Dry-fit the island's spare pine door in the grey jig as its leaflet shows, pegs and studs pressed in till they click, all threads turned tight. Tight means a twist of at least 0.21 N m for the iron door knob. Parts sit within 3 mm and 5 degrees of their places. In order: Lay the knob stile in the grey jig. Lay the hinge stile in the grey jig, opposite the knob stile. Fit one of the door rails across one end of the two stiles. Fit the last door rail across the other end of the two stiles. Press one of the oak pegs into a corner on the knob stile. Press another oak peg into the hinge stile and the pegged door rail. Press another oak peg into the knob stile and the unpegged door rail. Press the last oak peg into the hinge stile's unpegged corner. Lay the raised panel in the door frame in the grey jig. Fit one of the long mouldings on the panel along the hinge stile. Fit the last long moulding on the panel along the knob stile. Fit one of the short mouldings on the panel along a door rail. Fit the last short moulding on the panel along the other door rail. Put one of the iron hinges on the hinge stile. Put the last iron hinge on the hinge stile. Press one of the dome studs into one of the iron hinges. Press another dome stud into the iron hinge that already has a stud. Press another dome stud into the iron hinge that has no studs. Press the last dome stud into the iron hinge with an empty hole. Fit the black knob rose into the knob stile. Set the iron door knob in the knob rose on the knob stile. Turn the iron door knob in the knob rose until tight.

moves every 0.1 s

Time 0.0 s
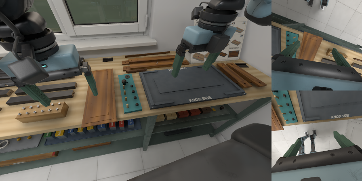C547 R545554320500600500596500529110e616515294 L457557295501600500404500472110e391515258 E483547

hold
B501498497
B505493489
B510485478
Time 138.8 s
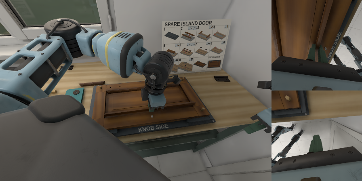C549 R597592283499600501596501528000e622540209 L517600309501600500512499401011e445536339 E534549

L500506499
L500504499
L498502500
L497501500
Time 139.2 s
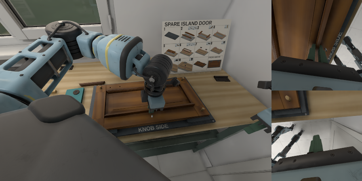C549 R597592283499600501596501528000e622540209 L517602309502600499512499401011e445538339 E534549

L498503500501500501500
L500503499501500502500
L501502498
hold
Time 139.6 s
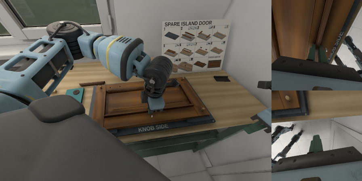C549 R597592283499600501596501528000e622540209 L516603309500600500512500401011e446538339 E534549

L501501500
hold
hold
L500500500
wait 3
L501500500500500500510
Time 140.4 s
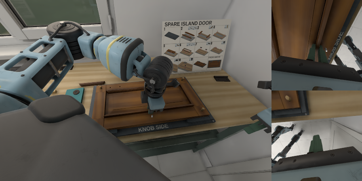C549 R597592283499600501596501528000e622540209 L516603309500600500512500401011e446538339 E534549

L501500500500500500509
L500500500
hold
hold
hold
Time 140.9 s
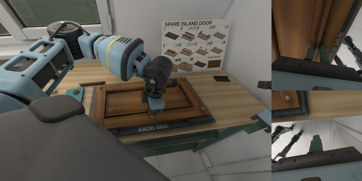C549 R597592283499600501596501528000e622540209 L516603309500600500512500401020e446538339 E534549

L497487502
L491476506500500500504
L475477515
Re500499500 L458486525e448494497
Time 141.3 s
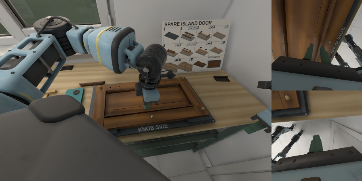C549 R597592283499600501596501528000e622540209 L509595314500600500512500401024e439535339 E534549

L447493531499500500500e435499493
L442497533e432503487
L441499534e434505482
L442500535
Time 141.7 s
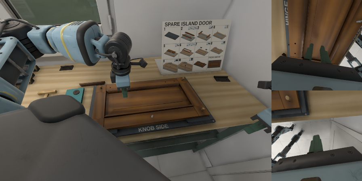C549 R597592283499600501596501528000e622540209 L485593328500600500512499401024e411535334 E534549

L442501535
L441500534
L441501534
L443503534
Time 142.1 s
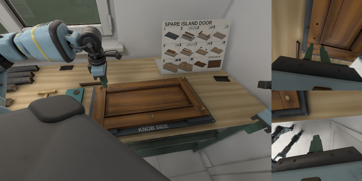C549 R597592283499600501596501528000e622540209 L460594343501600500512500401024e388540321 E534549

L445505533
L448508531500500500500
L455512526
L465515521
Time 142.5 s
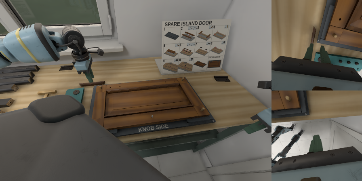C549 R597592283499600501596501528000e622540209 L439598356501600499512499401024e377543311 E534549

L478517514
L488517507
L495512503
hold
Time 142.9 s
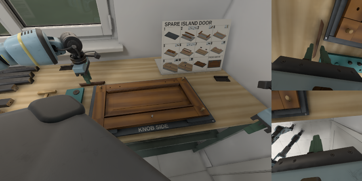C549 R597592283499600501596501528000e622540209 L434604359501600500512500401024e375543309 E534549

hold
hold
hold
L501506499500500501500
L501513498
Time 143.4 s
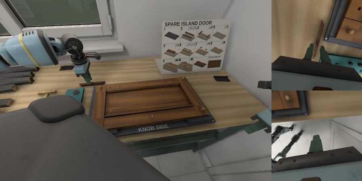C549 R597592283499600501596501528000e622540209 L434605359500600500512500401024e375543309 E534549

L501515499
L500511500
L500506500
hold
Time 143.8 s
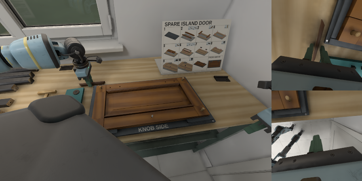C549 R597592283499600501596501528000e622540209 L435609359500600500512500401024e376544310 E534549

L500500500
L500500500500500500476
hold
hold
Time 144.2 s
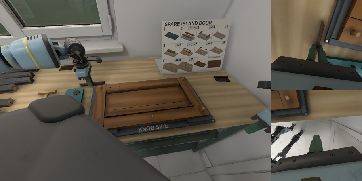C549 R597592283499600501596501528000e622540209 L435609359500600500512500401011e376544310 E534549

hold
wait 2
L500489500
L503477499500501500500
L516472497500505500500
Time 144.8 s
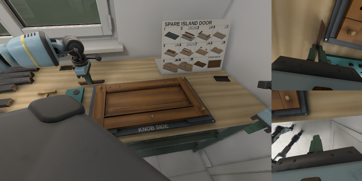C549 R597592283499600501596501528000e622540209 L435606359500600500512500401011e376543309 E534549

L532472495500511500500
Re500500501 L547477493500516500500e524491525
L558485490500520500500e532488532
L563491489500522500500
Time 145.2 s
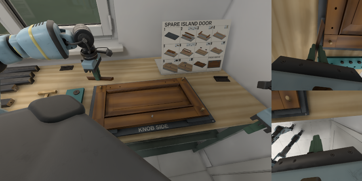C549 R597592283499600501596501528000e622540209 L454595355500600500489500401011e385540319 E534549

L564496489500522500500
L564498489499522500500
L564499489499523500500e551491527
L564499489500523499500
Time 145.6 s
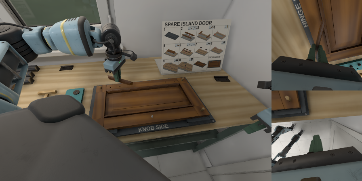C549 R597592283499600501596501528000e622540209 L481594350499600499457499410011e406537332 E534549

L565499489500522499500
L565500488500522500500
L565500489500522499500
L564500489500522499500e561498505
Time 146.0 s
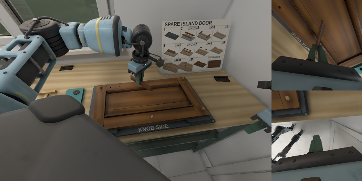C549 R597592283499600501596501528000e622540209 L509594345499600499430499429011e432536339 E534549

L564499489500522499500e561498500
L564499489501523499500e563498495
L564501489500522499500
L561501490500521499500
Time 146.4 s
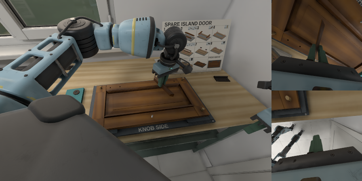C549 R597592283499600501596501528000e622540209 L536594340500600499410499456011e459536336 E534549

L557502490500520500500
L549502492501517500500
L540504493501514499500
L530506496500511499500
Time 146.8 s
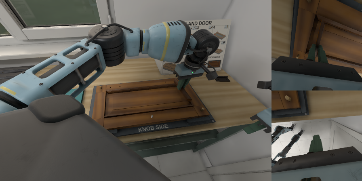C549 R597592283499600501596501528000e622540209 L558595335499600499402499481011e481538328 E534549

L520508498500507499500
L510505499
L503502500501501500500
hold
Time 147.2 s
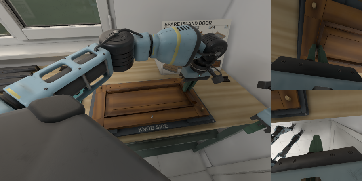C549 R597592283499600501596501528000e622540209 L564597334500600500401500487011e487539324 E534549

L500500501500500500500
hold
hold
hold
L499501500
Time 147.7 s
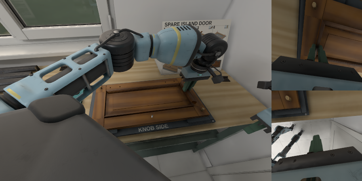C549 R597592283499600501596501528000e622540209 L564597335500600500401500487011e487539324 E534549

L499503499
L500505499501500500500
L500506500
L500506500
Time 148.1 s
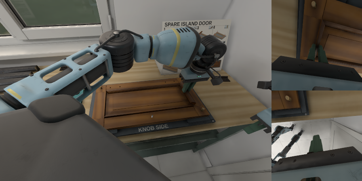C549 R597592283499600501596501528000e622540209 L563599334500600500401500487011e487540324 E534549

L500506500
L499504500
L498502500
L498502501
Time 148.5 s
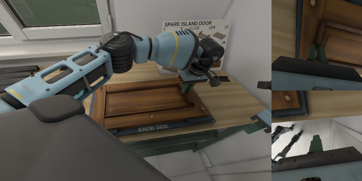C549 R597592283499600501596501528000e622540209 L563601334500600500401500487011e486541325 E534549

L499504500
L500504500
L501503500
L501502500
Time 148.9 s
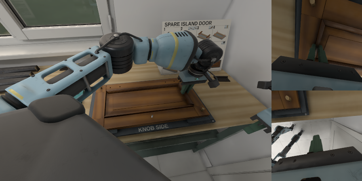C549 R597592283499600501596501528000e622540209 L563603334500600500401500487011e486542325 E534549

L501502500
L500502500
hold
hold
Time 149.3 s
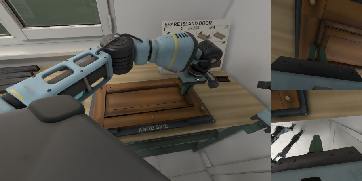C549 R597592283499600501596501528000e622540209 L563603334500600500401500487011e487542325 E534549

hold
L500500500500500500510
L500500500500500500509
hold
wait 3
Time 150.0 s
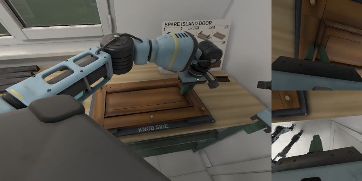C549 R597592283499600501596501528000e622540209 L563603334500600500401500487020e487542325 E534549

L493489502500499500500
L483480505500498500504
L466480511500496500500
L450488515500494500500
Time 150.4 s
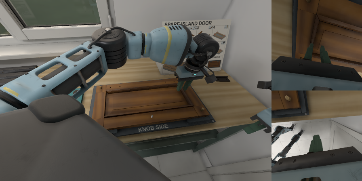C549 R597592283499600501596501528000e622541209 L556597337500600501401500484024e479539329 E534549

L439493519500492500500
L435495520500491500500e435492519
L433497520499491501500
L433498520499491501500
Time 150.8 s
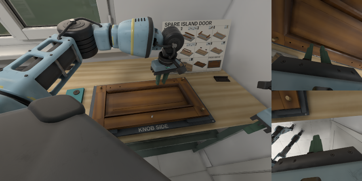C549 R597592283499600501596501528000e622541209 L529595345500600501404500472024e452536338 E534549

L433500520499491500500
L433500520500491500500
L433499520500491501500
L434499520500491501500e444500489
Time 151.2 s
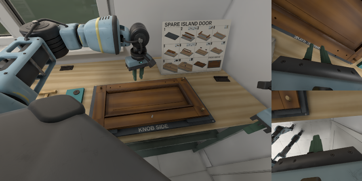C549 R597592283499600501596501528000e622541209 L500594354500600501409500460024e425537338 E534549

L434499521499491500500e446500485
L434499520499492500500e449501482
L434499520500492501500
L434499520500491501500
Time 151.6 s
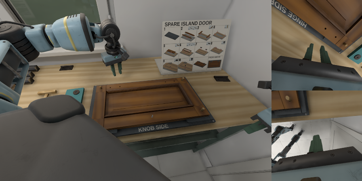C549 R597592283499600501596501528000e622540209 L472594363500600501414500448024e402537330 E534549

L433499520500491500500
L434499520500491500500
L434499520500491501500
L435499520500492501500
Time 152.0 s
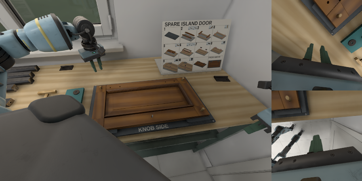C549 R597592283499600501596501528000e622540209 L447593371500600500421500439024e387540320 E534549

L435499520500492500500
L434500520500491500500
L434500520500491500500
L435500520500491500500
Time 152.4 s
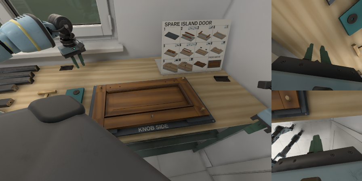C549 R597592283499600501596501528000e622540209 L419593380500600500430500429024e379542313 E534549

L440502519500492501500
L447503517500493501500
L457506514501494501500
L468508510501496500500
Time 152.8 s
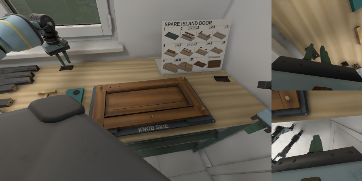C549 R597592283499600501596501528000e622540209 L392594389500600500439500421024e378542313 E534549

L483506506
L495502503500499501500
L501501501500500501500
L501500500
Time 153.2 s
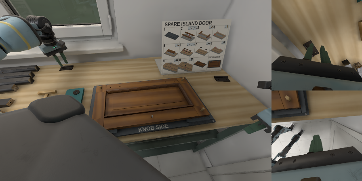C549 R597592283499600501596501528000e622540209 L388596391500600500440500420024e379542314 E534549

hold
hold
hold
B499502503
B495508511
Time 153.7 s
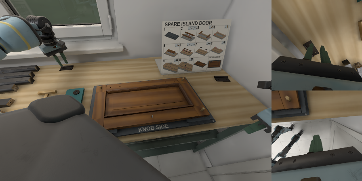C549 R596592283499600501596501528000e622540209 L387596390499600500440500420024e379542313 E534549

B489515522
B483522533
B479527541
B477530545
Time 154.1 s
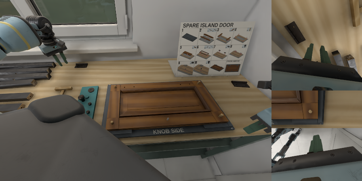C549 R596592283499600501596501529000e620540212 L387596390499600500440500420024e375542311 E534549

B476531545
B478529542
B482524537
B486518528
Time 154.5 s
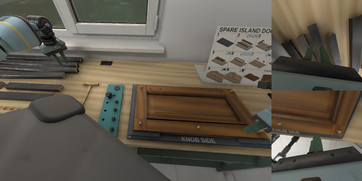C549 R597592283499600501596500528000e621540211 L388596390500600500440500420024e377542312 E534549

B492511517
B497505507
B498505507
B496511515
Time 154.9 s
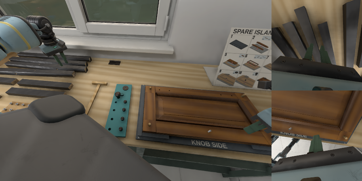C549 R597592283499600501596501528000e621540209 L388595391500600500440500420024e379542314 E534549

B492520525
B489527533
L497502500 B488531538
B487532541
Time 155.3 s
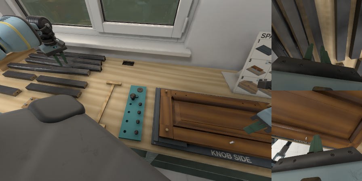C549 R597592283499600501596501528000e622540209 L388596390500600500440500420024e379542313 E534549

B487532541
B487531539
B489527534
B492521527
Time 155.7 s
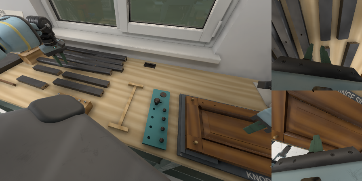C549 R597592283499600501596501528000e621540211 L388596390500600500440500420024e377542312 E534549

B494514518
B497507509
B499504505
B500508510
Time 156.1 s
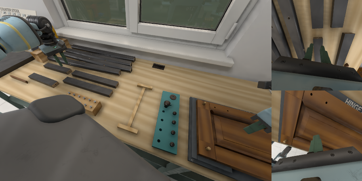C549 R597592283499600501596500528000e622540210 L388596390500600500440500420024e379542313 E534549

B498515518
B497523527
B496528533
B496532538
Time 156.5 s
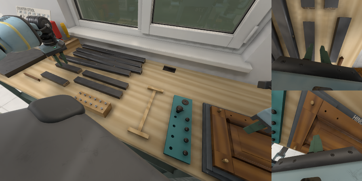C549 R597592283499600501596501529000e620540212 L387596390499600500440500420024e376542313 E534549

B495533539
B495533539
B495531537
B496528533
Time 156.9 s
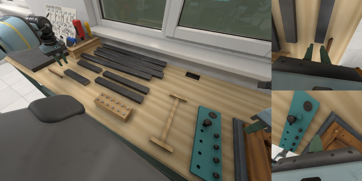C549 R597592283499600501596501528000e621540212 L388596390500600500440500420024e376542313 E534549

B497522526
B498515519
B499507510
hold
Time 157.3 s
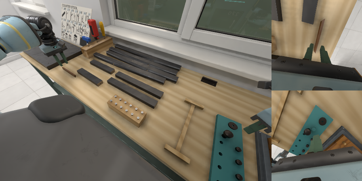C549 R597592283499600501596500528000e622540209 L388596390500600500440500420024e380542313 E534549

hold
hold
hold
L500502500
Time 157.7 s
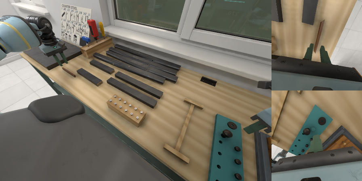C549 R597592283499600501596501528000e622540209 L388596390500600500440500420024e379542313 E534549

L502510498
L503520497499500499500
L504526497
L504527497
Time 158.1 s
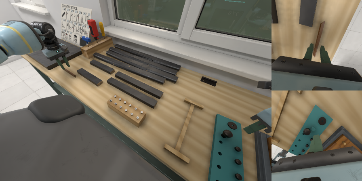C549 R597592283499600501596501528000e622540209 L389603389500600499440500420024e379543313 E534549

L503522498500500499500
L501515499
L500508500
L500503500
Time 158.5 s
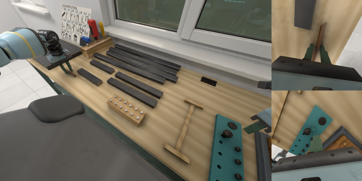C549 R597592283499600501596501528000e622540209 L390610389501600499440500420024e379544313 E534549

hold
L500500500500500500476
hold
hold
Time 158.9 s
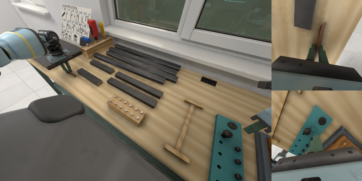C549 R597592283499600501596501528000e622540209 L390610389501600499440500420011e379544313 E534549

hold
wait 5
L501500500
hold
hold
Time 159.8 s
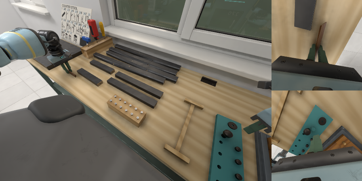C549 R597592283499600501596501528000e622540209 L390610389501600499440500420011e379544313 E534549

hold
L500488500
L502476498
L515471488
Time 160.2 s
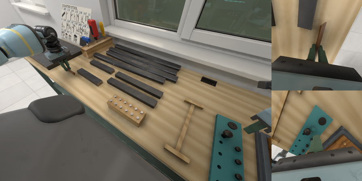C549 R597592283499600501596501528000e622540209 L391604388501600500440500420011e378544313 E534549

L531474477
L544479468500500501500
L552485462
L556489459
